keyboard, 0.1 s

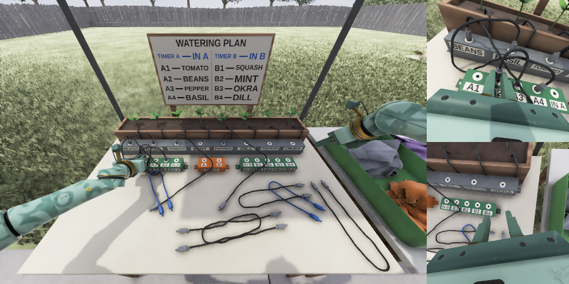R 425 376 401, -16 86 48, 94 -1 34, 34. L -334 503 435, -3 50 86, 100 1 3, 13. Base. Head 0 43. Camera 574, 0 68 73, 100 0 0

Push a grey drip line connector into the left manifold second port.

L> d1 s1 e1 x13
